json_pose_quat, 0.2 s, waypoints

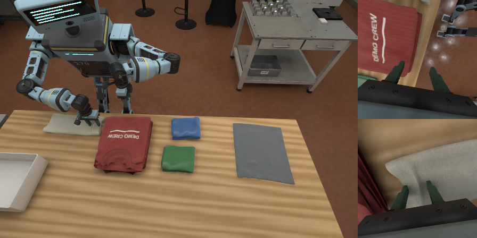R 455 64 19, 0 -1 -100, 0 -100 1, 47. L 389 301 181, 0 0 -100, -100 0 0, 65. Base. Camera 1098 635 981, -59 -3 -81, -4 100 -1
{"right": {"position": [0.455, 0.064, 0.019], "rotation": [0.004, 1.000, 0.000, -0.002], "gripper": 0.047}, "left": {"position": [0.389, 0.301, 0.181], "rotation": [0.002, -0.709, 0.706, 0.000], "gripper": 0.065}, "base": [0.000, 0.000, 0.000]}

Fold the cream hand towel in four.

{"right": {"position": [0.455, 0.056, 0.015], "rotation": [0.005, 1.000, -0.001, -0.001], "gripper": 0.034}, "left": {"position": [0.389, 0.301, 0.182], "rotation": [0.001, -0.709, 0.705, 0.002]}}
